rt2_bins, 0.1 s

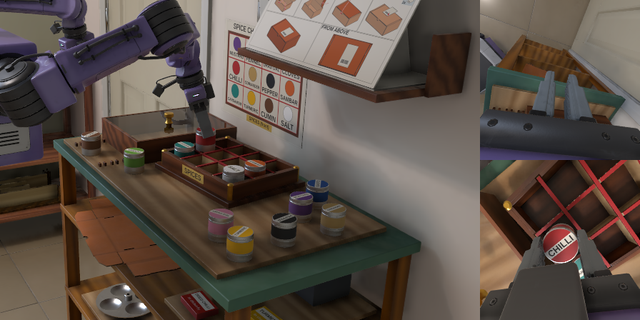R 587 -94 951, 27 -15 -95, -47 -88 0, 49. L 479 395 1004, 19 7 -98, 98 8 20, 18. Base. Camera -349 -1414 1466, 59 73 -35, 79 -61 5

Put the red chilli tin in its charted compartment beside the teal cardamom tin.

0 128 128 123 128 128 128 148 128 128 128 128 128 128 206 128 128 128
